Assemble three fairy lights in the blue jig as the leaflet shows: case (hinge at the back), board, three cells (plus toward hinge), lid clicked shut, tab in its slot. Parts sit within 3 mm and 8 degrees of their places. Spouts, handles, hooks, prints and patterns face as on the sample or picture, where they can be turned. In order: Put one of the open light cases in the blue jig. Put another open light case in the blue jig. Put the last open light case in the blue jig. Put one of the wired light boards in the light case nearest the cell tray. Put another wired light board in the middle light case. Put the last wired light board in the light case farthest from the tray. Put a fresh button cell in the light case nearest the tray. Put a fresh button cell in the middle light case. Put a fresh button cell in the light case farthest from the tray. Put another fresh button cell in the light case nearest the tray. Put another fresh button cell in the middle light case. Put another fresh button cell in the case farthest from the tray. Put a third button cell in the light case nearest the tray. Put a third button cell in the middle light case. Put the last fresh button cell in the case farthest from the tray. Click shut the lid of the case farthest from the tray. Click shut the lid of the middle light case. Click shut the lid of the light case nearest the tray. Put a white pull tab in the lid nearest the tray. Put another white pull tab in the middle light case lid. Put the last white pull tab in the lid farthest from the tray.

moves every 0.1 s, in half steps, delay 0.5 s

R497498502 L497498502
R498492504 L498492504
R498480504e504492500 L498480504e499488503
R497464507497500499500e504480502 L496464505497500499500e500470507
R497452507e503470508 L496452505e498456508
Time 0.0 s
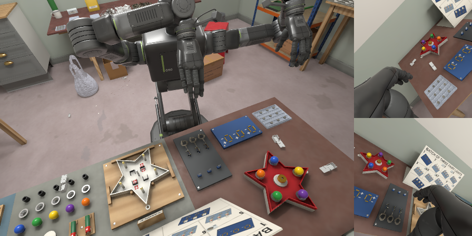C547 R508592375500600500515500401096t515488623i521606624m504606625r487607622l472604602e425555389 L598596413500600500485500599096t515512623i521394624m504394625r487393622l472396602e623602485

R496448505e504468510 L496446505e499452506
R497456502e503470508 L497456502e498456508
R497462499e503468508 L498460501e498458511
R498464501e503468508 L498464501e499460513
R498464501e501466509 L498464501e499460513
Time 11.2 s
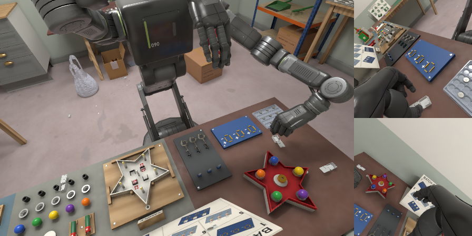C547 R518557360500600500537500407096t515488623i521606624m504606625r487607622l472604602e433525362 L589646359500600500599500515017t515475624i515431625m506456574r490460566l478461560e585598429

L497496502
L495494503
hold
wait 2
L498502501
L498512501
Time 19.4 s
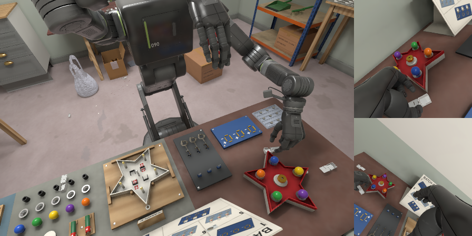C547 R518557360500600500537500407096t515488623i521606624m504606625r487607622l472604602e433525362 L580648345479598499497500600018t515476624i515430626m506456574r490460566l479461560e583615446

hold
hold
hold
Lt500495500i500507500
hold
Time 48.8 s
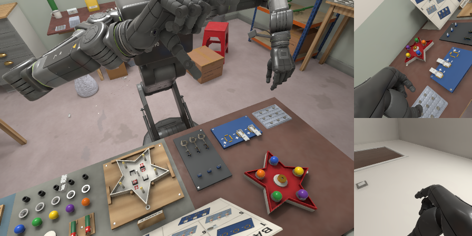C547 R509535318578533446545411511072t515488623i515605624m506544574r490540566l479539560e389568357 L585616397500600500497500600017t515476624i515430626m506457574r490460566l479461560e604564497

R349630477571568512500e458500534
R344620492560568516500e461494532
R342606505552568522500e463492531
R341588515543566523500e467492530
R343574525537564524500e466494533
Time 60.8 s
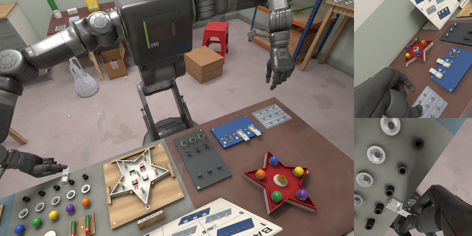C547 R374654333584545530453588501000t515542624i516554626m506544567r491541559l479541554e352575389 L584616397500600500497500600017t515476624i515430626m506457574r490460566l479461560e604564497

Rt500499500i500501500m500499500r500499500
Rt500499500m500499501r501500500
Rt500498500i500502500
Rt500498500i500502500
Rt500496500i499504500
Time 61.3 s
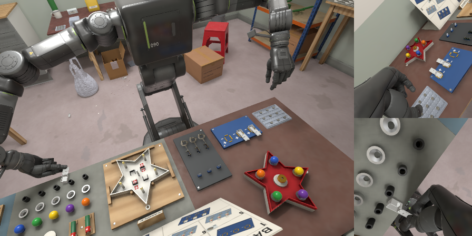C547 R374654333585543530454589501000t515542624i516554626m506544567r490541559l479541554e353575389 L584616397500600500497500600017t515476624i515430626m506457574r490460566l479461560e604564497

Rt500491500i499508499m500500502r499500502l500499502
Rt500486500i499513499m500499503r499500503
Rm500499504r499500504
Rm500499503l500500502
Rm500500502r500500502
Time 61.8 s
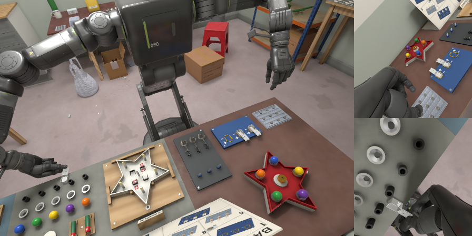C547 R374654333585543530454589501000t515540624i516555626m506543567r491541559l479541553e353575389 L584616397500600500497500600017t515476624i515430626m506457574r490460566l479461560e604564497

Rm500501502r500500502l500500502
Rr500500502l500500502
hold
Rm500501502r500499501
Rr500499501l500499501
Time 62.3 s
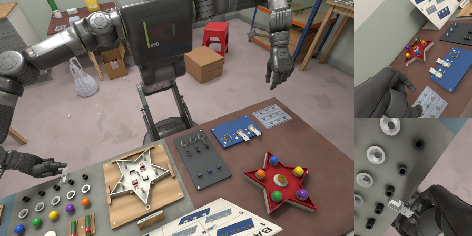C547 R374654333585544530454589501015t514525624i515569625m506542571r490541563l479540556e353575389 L584616397500600500497500600017t515476624i515430626m506457574r490460566l479461560e604564497

hold
R498496501497502502500l501499501
R494496502492502503500
R488492503485502507500
R482488505480504510500
R484484501480504517500
R492484498482504523500
R501480494484502531500
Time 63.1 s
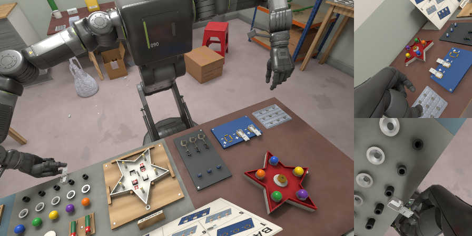C547 R374654333585545528453588500017t514524624i515570625m506544575r490540566l478539559e352575390 L584616397500600500497500600017t515476624i515430626m506457574r490460566l479461560e604564497

R509478492489500535500
R513478487491500539500
R513480487491500539500
R514484489491500539500
R516488488493500538500
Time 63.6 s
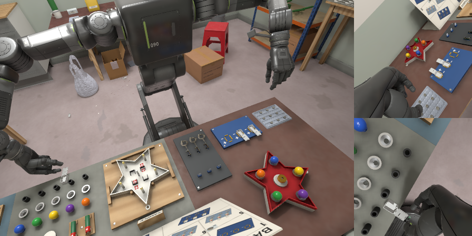C547 R370652333577561518440579488017t514524624i515570625m506544575r490540566l479539560e347567398 L584616397500600500497500600017t515476624i515430626m506457574r490460566l479461560e604564497

R519494486493500538500
R520498483491500539500
R520500483491500539500
R520502483491500539500
R520502483492500536500
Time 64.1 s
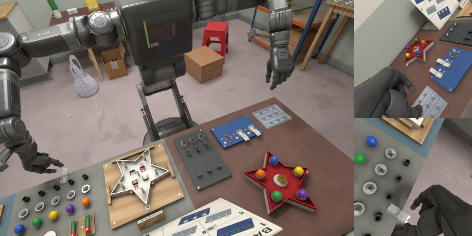C547 R372648330551585511417553482017t514524624i515570625m506544575r490540566l479539560e346565400 L584616397500600500497500600017t515476624i515430626m506457574r490460566l479461560e604564497

R519502486494500535500e527524460
R514502489494500528500e524518466
R511500491496500519500
R507500496498500511500
hold
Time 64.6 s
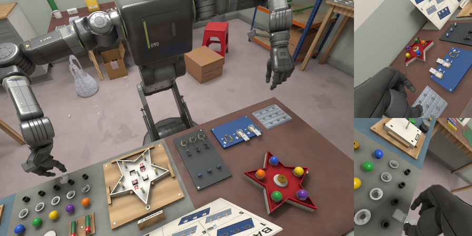C547 R376648325519598504404519479017t514524624i515570625m506544575r490540566l479539560e350570393 L584616397500600500497500600017t515476624i515430626m506457574r490460566l479461560e604564497

hold
hold
hold
hold
R498500501
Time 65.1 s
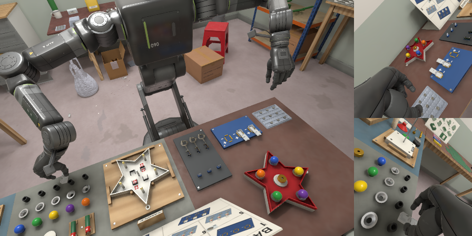C547 R378649323500600500402500479017t514524624i515570625m506544575r490540566l479539560e355575386 L584616397500600500497500600017t515476624i515430626m506457574r490460566l479461560e604564497

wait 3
R500504500
R500508500
R502514499
R502518499
R500518500
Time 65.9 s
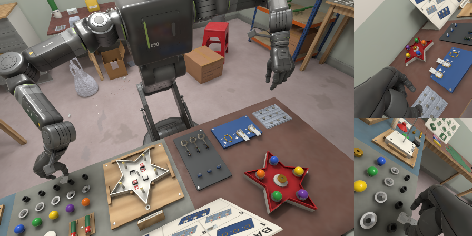C547 R378649323500600500402500479017t514524624i515570625m506544575r490540566l479539560e355575386 L584616397500600500497500600017t515476624i515430626m506457574r490460566l479461560e604564497

R500516500
R501512502
R501508502
hold
hold
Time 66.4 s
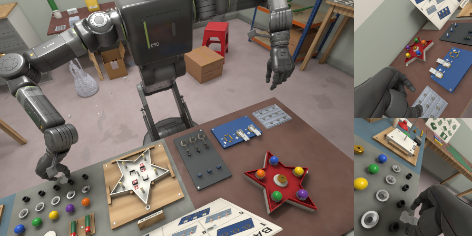C547 R378652323500600500402500479017t514524624i515570625m506544575r490540566l479539560e355576385 L584616397500600500497500600017t515476624i515430626m506457574r490460566l479461560e604564497

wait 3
R501496497
hold
R502498499
hold
hold
Rt501505500i500496500
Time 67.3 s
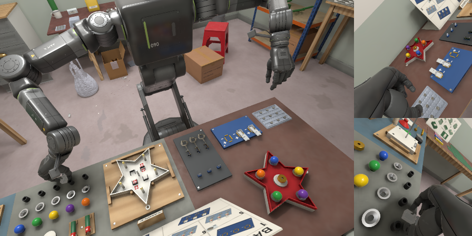C547 R378655323500600500402500479017t514524624i515570625m506544575r490540566l479539560e356577385 L584616397500600500497500600017t515476624i515430626m506457574r490460566l479461560e604564497

hold
Rt501505500i500496500
Rt500504500i500496500
Rt500504500i500496500
Rt500504500i500496500
Rt499500500i500499500
Rt500504499i500496499m500500499r500500499l500500499
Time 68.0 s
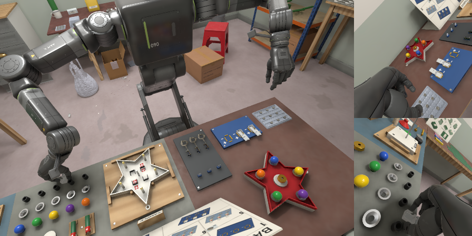C547 R378655323500600500402500479013t515528624i515567625m506544575r490540566l479539560e356577385 L584616397500600500497500600017t515476624i515430626m506457574r490460566l479461560e604564497

Rt501505498i501495498m500500497r500500497l500500497
Rt501507498i501494498
R500496500m500500497r500500497
R500488500m500500497r500500497l501501498
R500478500m500500497l501501498
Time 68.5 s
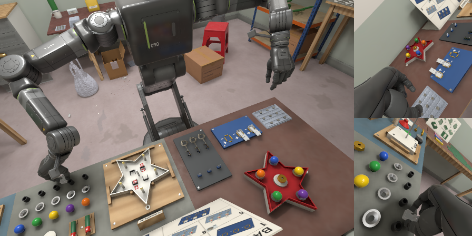C547 R378655323500600500402500479008t515531625i515564626m506544575r490540566l479539560e356577385 L584616397500600500497500600017t515476624i515430626m506457574r490460566l479461560e604564497

R500466500m500500497r500501498l500501498
R502456499
R500450500m500500497r500501498l500501499
R500448500
R500448500
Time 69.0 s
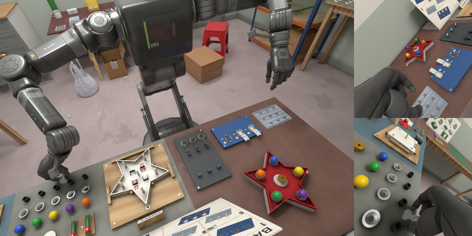C547 R378654323500600500402500479006t515532624i516563625m507544571r490540563l479539557e356577385 L584616397500600500497500600017t515476624i515430626m506457574r490460566l479461560e604564497

R503450501502498499500
R507452500500496500500
R518460503500490500500
R533474507500482500500
R547486511500474500500
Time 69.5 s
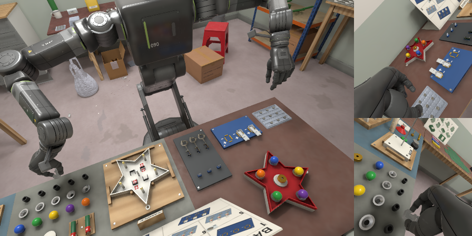C547 R378643323500600500402500479007t515532624i516563625m507544567r490541559l479541554e354574387 L584616397500600500497500600017t515476624i515430626m506457574r490460566l479461560e604564497

R561496514501466502500
R566502515500462500500
R569504516502460499500
R566502515502460499500
R566502515500462500500
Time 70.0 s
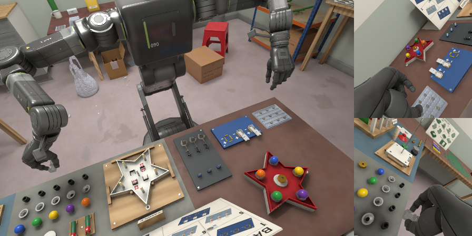C547 R381632324500600500404500471007t515532624i516563625m507544566r490541559l479541554e353571388 L584616397500600500497500600017t515476624i515430626m506457574r490460566l479461560e604564497

R566502515500462500500
R569502516499460498500
R566502515499462498500e512502485
R566502515500462500500
R568500514500460500500
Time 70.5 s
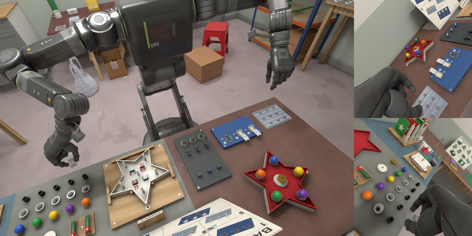C547 R397632327500600501417500444007t515532624i516563625m507544566r490541559l479541554e354573386 L584616397500600500497500600017t515476624i515430626m506457574r490460566l479461560e604564497

R566502515502460499500
R566502515502460499500
R565502513499462498500
R566502515499462498500
R566502515500462500500
